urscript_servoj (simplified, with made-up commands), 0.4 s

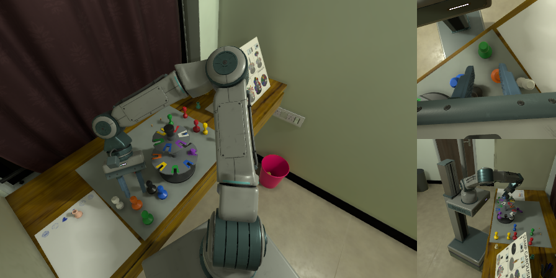R joints 36 56 79 119 -31 73 72, 353 162 123, -50 8 -86, 17 98 -1, 38. Torso joints 557. Base. Camera -9 110 695, 56 -34 -75, -52 -85 0
servoj([0.6351, 0.9722, 1.3798, 2.0807, -0.5474, 1.2685, 1.2595])
rq_move(166)
set_torso([0.557])
set_base([0.000, 0.000, 0.0000])

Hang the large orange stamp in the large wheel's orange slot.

servoj([0.5031, 1.0192, 1.3268, 1.9955, -0.6037, 1.3286, 1.1751])
set_base([0.000, 0.000, -0.0003])
